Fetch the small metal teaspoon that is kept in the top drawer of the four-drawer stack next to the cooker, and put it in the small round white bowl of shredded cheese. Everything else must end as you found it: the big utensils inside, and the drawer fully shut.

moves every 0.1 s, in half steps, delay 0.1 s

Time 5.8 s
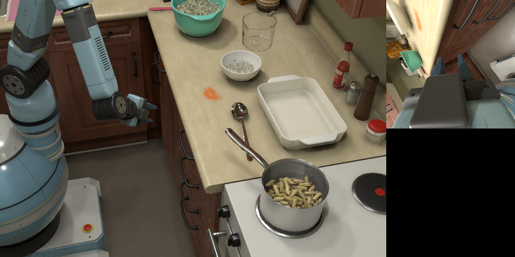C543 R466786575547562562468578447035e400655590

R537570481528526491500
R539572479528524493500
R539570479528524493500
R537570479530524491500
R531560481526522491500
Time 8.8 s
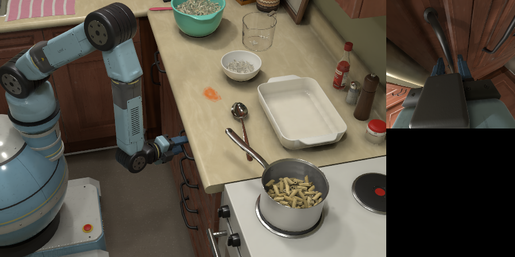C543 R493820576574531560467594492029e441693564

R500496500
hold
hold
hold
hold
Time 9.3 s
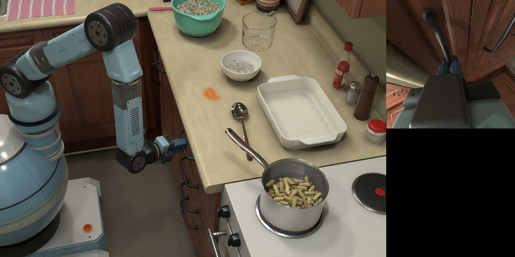C543 R493820576574531560466594493011e441693564

R480496495
R458496489
R427496482498498500500
R409496479
R401496477
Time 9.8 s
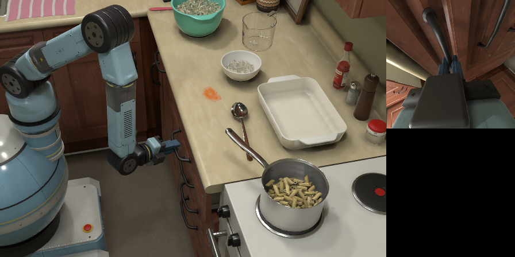C543 R483820574574531560467594493011e439693561

R405496477
R407496477
R407496477
R407496477
R407496477
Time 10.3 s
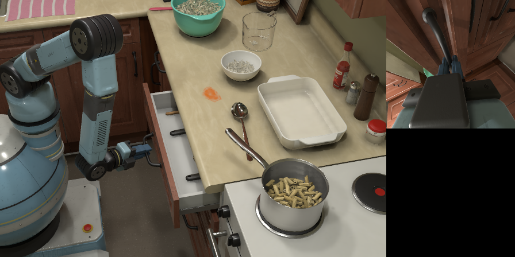C543 R458820568573531561467594493011e433693551

R409496477
R407496477
R409496477
R407496477e469512457
R409496477
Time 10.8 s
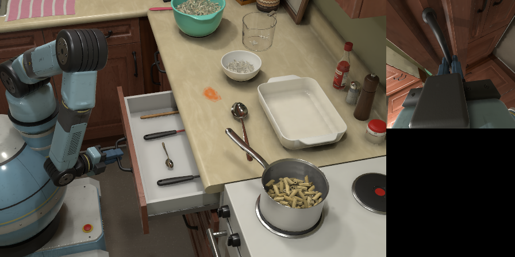C543 R434820563573530561467594493011e424696538

R411496477
R425496480
R443496486
R470496491
hold
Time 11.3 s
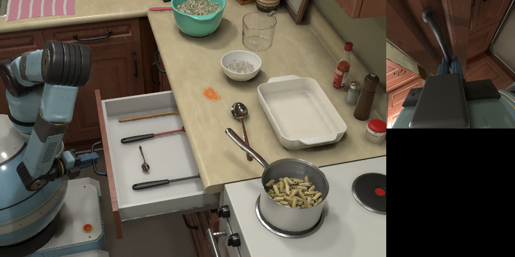C543 R415820558573530561467594493011e415699527

hold
hold
R500496498498500500521
hold
hold
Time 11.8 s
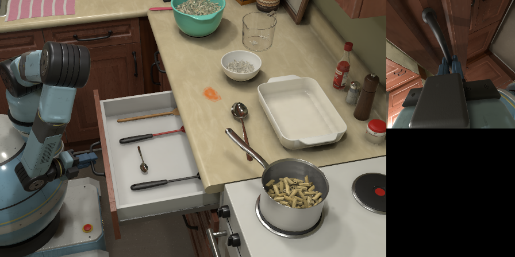C543 R415820558573531561467594493021e415699527

hold
hold
hold
hold
hold
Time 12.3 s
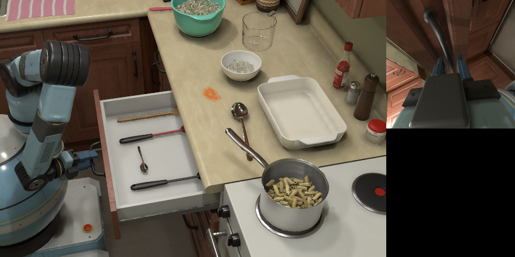C543 R415820558573531561467594492032e414699527

R481494483
R467484463498500500500
R458466453496502506500
R464448455492504514500e476432547
R479432469487506522500
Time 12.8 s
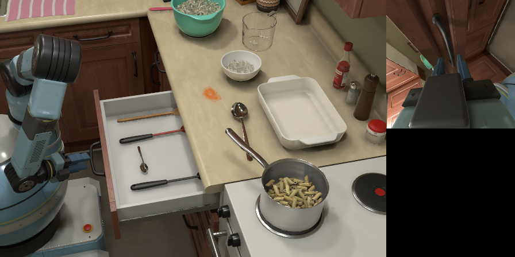C543 R408815550573535559463593491032e410695527

R497424484483506527500
R506422492483506529500
R508426494483508531500
R518434497483508531500
R528446505481508531500
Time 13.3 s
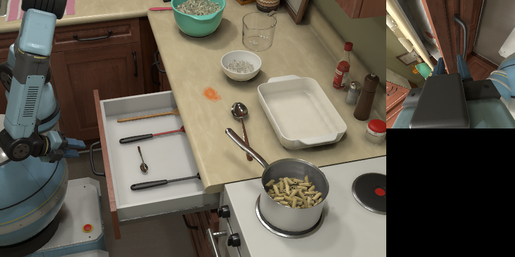C543 R408796546563561547440578481032e401665559

R542464513481508531500
R555478522483508531500e422450607
R567490528483508531500e429464584
R571496532481508531500
R575502533481508531500
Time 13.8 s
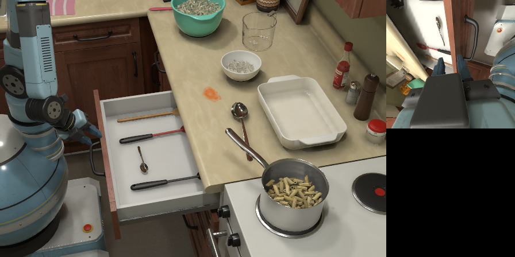C543 R422790551545584532419553475032e383649591

R575502533481508531500
R575502533481508531500
R575506533481508531500
R571524532481508529500
R565546528483508529500
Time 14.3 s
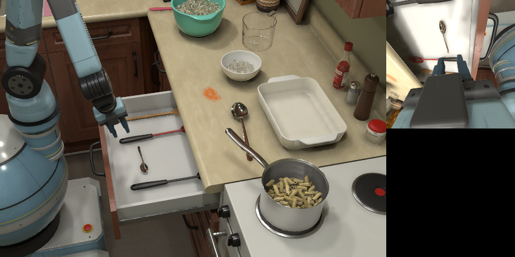C543 R443792560520597513406523474032e383647604

R551570518485508525500
R534588511487506520500
R520582505490504514500
R512564504494502508500
R504536500498502504500
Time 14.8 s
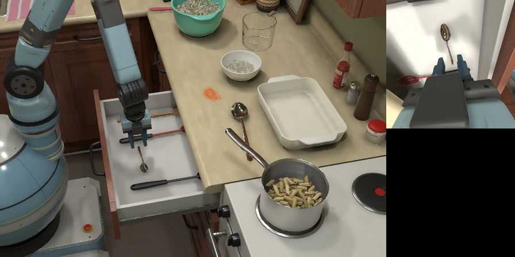C543 R453812564501600501403501477032e414660615

hold
hold
hold
R500510502500498500500
R502522504500496500500
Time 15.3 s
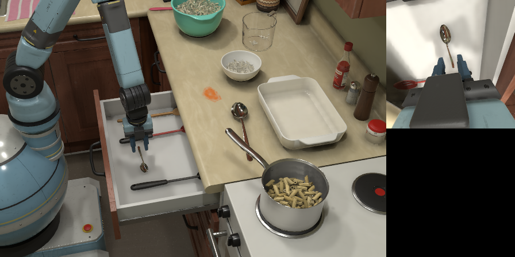C543 R454815564500600500402500478032e420663615

R502534506500494500500
R500540506
R500536506500498500500
R500526502
R500518500
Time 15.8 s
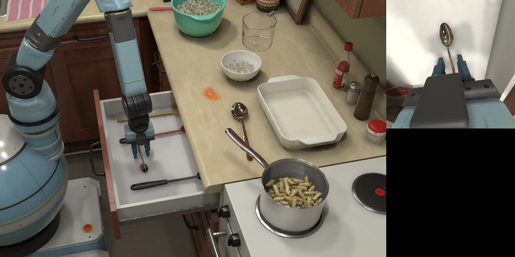C543 R454825566499600500403499475032e426668611

R500512498
hold
hold
hold
R498498500500498500468
hold
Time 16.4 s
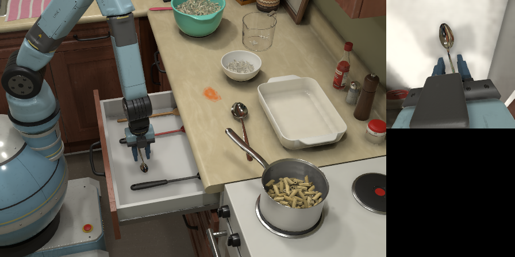C543 R454827566500600500403500474032e429669609

hold
hold
hold
hold
hold
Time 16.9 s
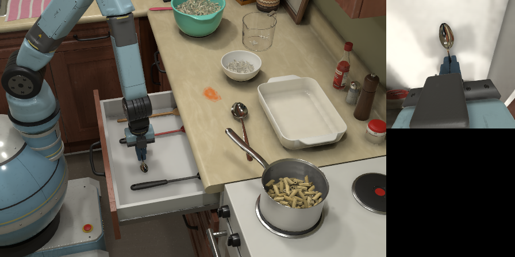C543 R454827566500600500404500474006e429669609

hold
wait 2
R500472500e485488519
R498446500e465474533
R496418500e441460542
R496402498e425454543
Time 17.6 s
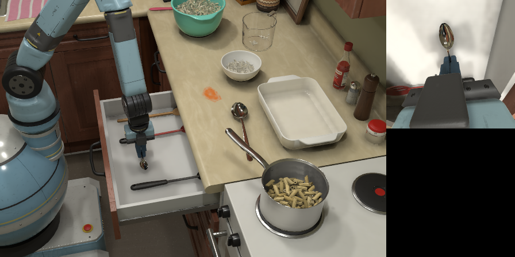C543 R454822566500600500404500474005e425666612

R496392500e415452537
R498392500e411454527
R496392498e407458517
R496392498e404460507
R498392500e404464497
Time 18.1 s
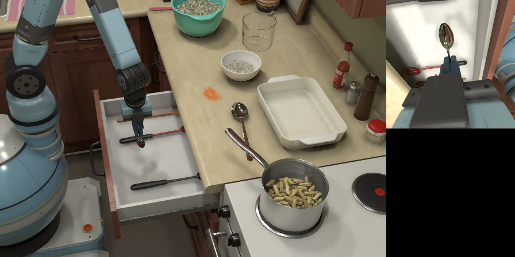C543 R453795566500600500404500474005e402654620

R502392506
R519400519502500500500
R535412535506500502500
R556438552508500504500
R570464566510500504500
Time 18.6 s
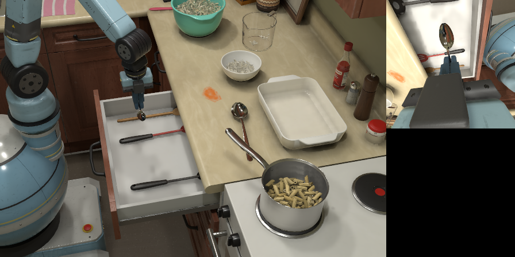C543 R457768569500600502404500474005e379647617

R581484573510500502500
R581492573510500502500
R581496573510500502500
R580498571510500502500e563528542
R578496571510500502500e561530540
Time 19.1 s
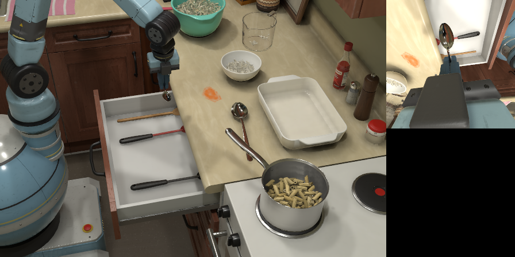C543 R477763588497599510403499474005e392651626

R579496573512500502500e559530534
R578496571512500502500
R578496571510500502500
R578496571510500502500
R578494571510500502500
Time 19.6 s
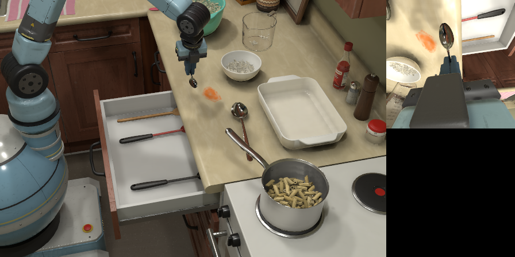C543 R499763608494598519404499474005e409660636

R578496571510500502500
R578496571510500502500
R578494569512502502500e557546520
R579494573512502502500
R578494571510500502500
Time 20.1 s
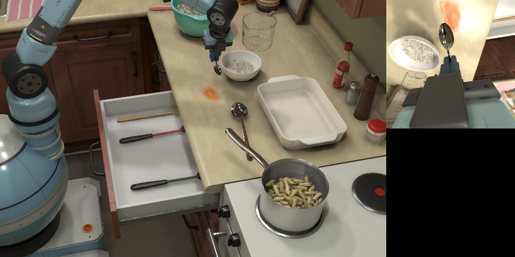C543 R520762627492596528403499474005e424671641

R576496567510500502500
R564496558508500500500
R546496544506500500500
R523494523504500500500
hold
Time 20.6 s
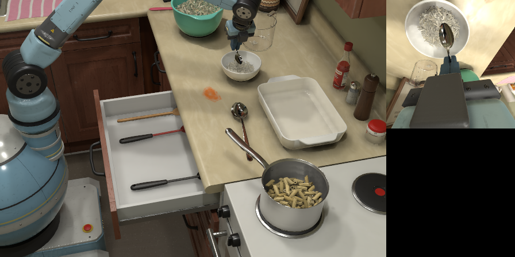C543 R539762644490593535404499474005e438684643

hold
hold
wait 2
R498496498
R498496496
hold
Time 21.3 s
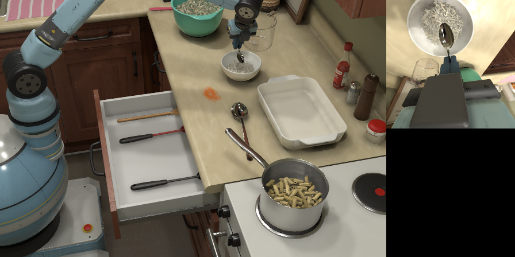C543 R539762644490593536404500474005e438684643

hold
hold
R502510500
R506526502
R508542504
R510548502
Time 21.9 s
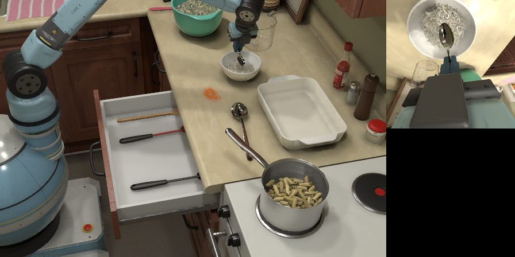C543 R540766644490593536404500474005e439685643

R508544502e516522509
R502532502e510516510
R498522502
R498514498
hold
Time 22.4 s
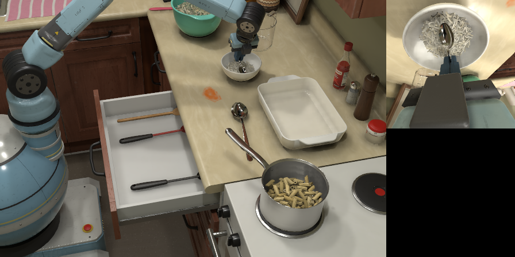C543 R542776645490593536404500474005e443689645

hold
hold
hold
R500498500500500500515
hold
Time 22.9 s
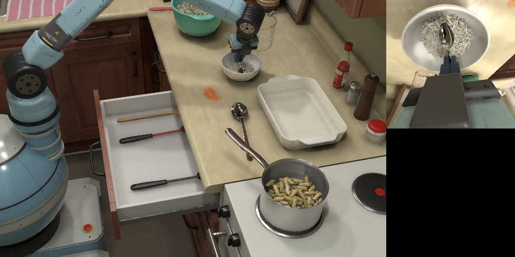C543 R541777645490593536404500474005e443689645

hold
hold
hold
hold
hold
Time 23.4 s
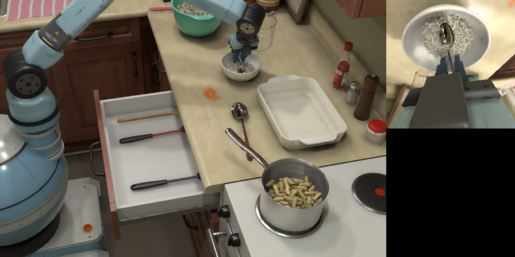C543 R542777645490593536404500474020e443690645

hold
R500472494
R500444488
R491418478502498496500
R479416471502494492500
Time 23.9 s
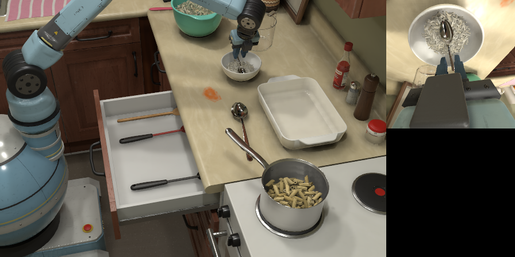C543 R542769643490593536404500474020e442688644

R450444456502488486500
R428486444501484480500e430430486
R414506439501480476500e421430483
R412512439501478476500
R412512439501480476500
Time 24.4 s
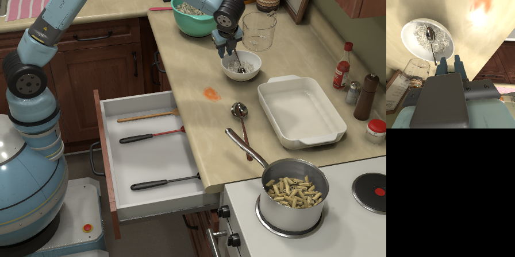C543 R526762630501593537410517461020e427672638

R412514439499480476500
R412514441499480476500
R414514441501480476500
R414512439501480476500
R412512439501478476500
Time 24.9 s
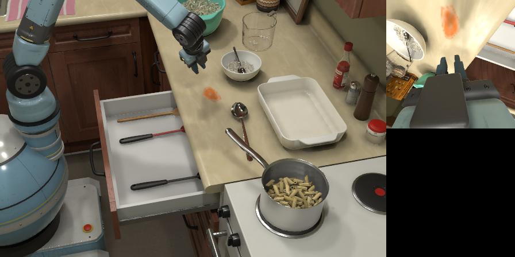C543 R502767614515590540425537446020e407657626

R412512441501478476500e439472458
R412512441501480476500e443476462
R412512441501480476500
R412512439501478476500
R414514441499478476500
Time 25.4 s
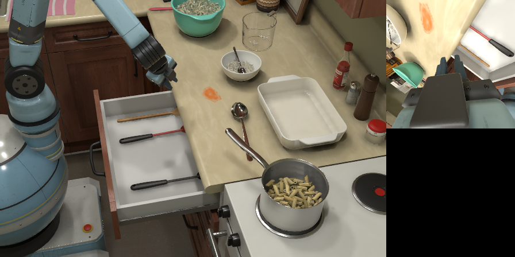C543 R479771598528585545447553434020e390649614

R412514441499480476500
R412512441501480476500
R412512441501478476500
R412514443501478476500
R410512443501478476500
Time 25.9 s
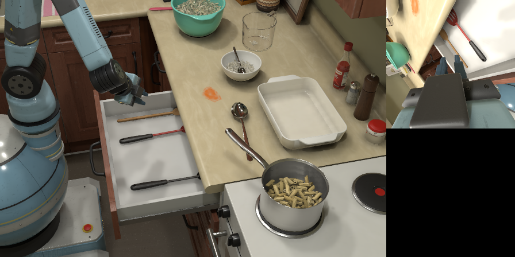C543 R455775582537577552474562426020e381647605

R412512443501478476500
R412514441501480478500
R412514441501480478500
R410512441501478476500e550522446
R410514443501478476500
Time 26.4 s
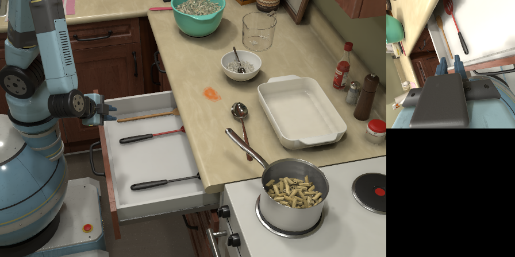C543 R432779566543567560503566425020e386649595

R412518443501478476500
R412528445501478478500
R418542449501480480500
R431562460501482482500
R445582474502486486500
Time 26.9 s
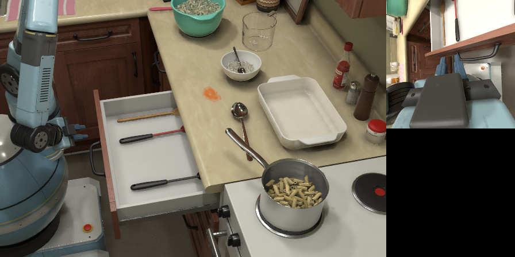C543 R407789551545556570533562429020e402663566

R466598489502492492500e562588392
R482604501500496498500e561592406
R492608508e555592418
R496604510498498500500e546592426
R498586510e536578441
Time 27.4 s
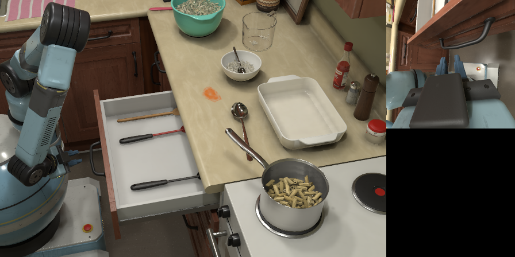C543 R402814551544553572539562431020e414682544

R498562508e525558459
R498532504
R500510500
R500498500
hold
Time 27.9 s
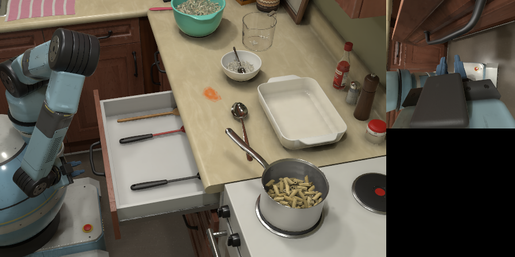C543 R402826552544553572539561431020e420695535

hold
hold
R500498500
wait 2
R514498504
R528498507
R540498511
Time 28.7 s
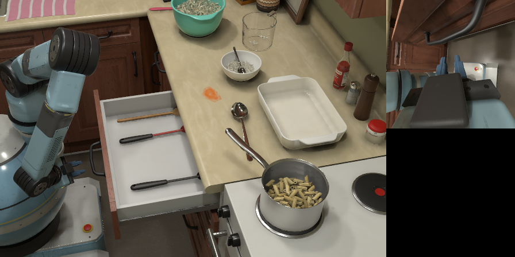C543 R404826553544554572539561431020e420695535

R550498512
R565498516e529494535
R577498517e533494543
R591496521e534490547
R591496521e530490547
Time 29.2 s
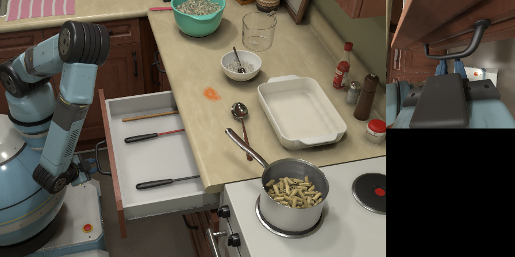C543 R419826556543554572539561431021e427693544

R591496521e528492545
R591496521e525494543
R591496521e525496541
R591496521e523498539
R589496519e523500537
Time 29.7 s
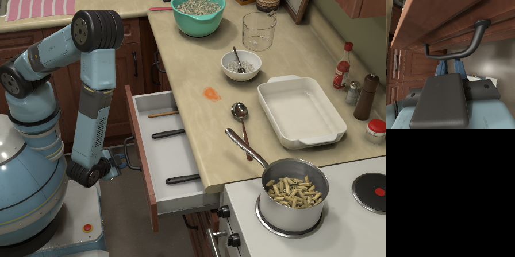C543 R445826563543554572539561431020e435691558

R591496521
R591496521
R591496521
R589496519
R587496519
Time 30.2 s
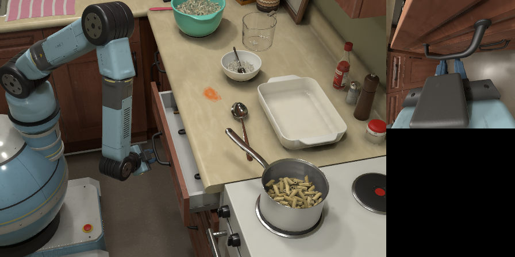C543 R467826568543554572539561431020e440691566

R573496516e521510527
R558496512
R542496509
R536496507
R528496505
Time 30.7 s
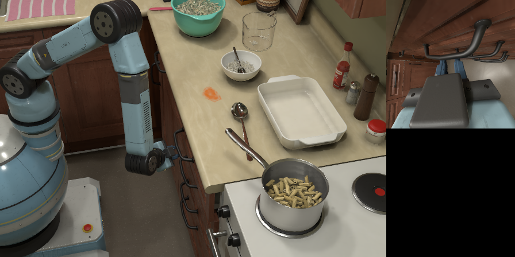C543 R485826572543554572539561431020e444693572

R520496503
R508496502
hold
hold
hold
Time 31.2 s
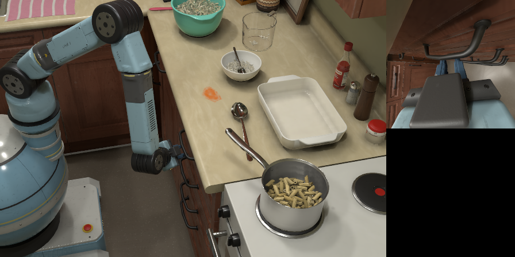C543 R489826573543554572539561431021e445693573

R482496497
R456494487502502500540
R427480472502502500540
R415464463500502500540
R412448455500500500540e455458485
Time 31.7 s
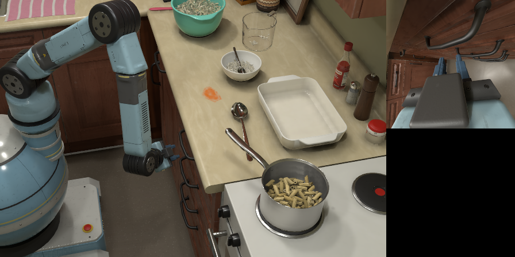C543 R481825570544553572539561431032e442691570

R422442453500500500540
R437446460500500500540
R453458470500498502535
R475478485
R490492494
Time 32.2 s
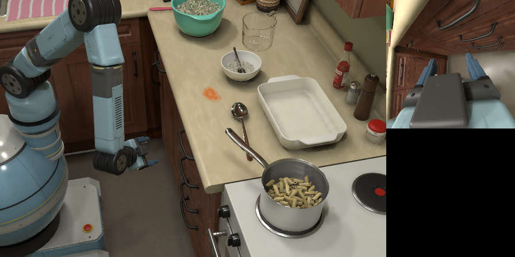C543 R462811559544554572538561431081e430680567

hold
hold
hold
hold
hold
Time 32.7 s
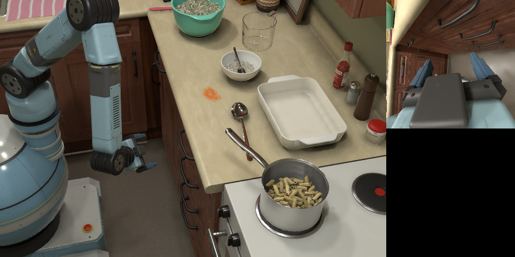C543 R461811559543554572539561431094e430681566

hold
hold
hold
hold
hold
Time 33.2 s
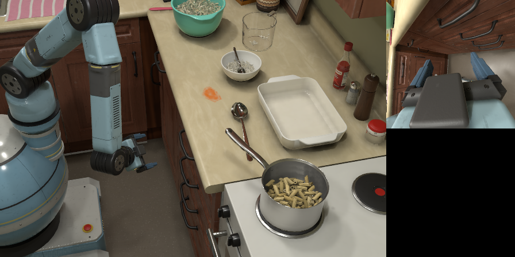C543 R461811559543554572539561431094e430681566

hold
hold
hold
hold
hold
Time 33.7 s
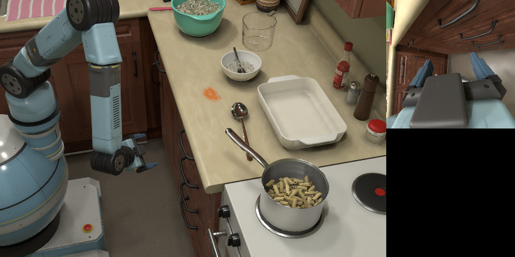C543 R461811559543554572539561431094e430681566

hold
hold
hold
hold
hold
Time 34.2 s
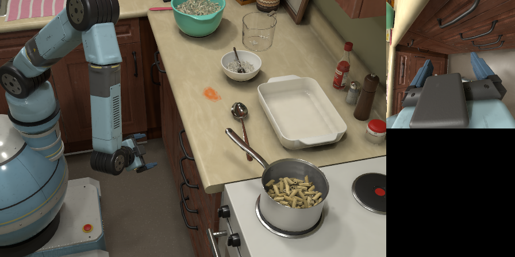C543 R461811559543554572539561431094e430681566

done
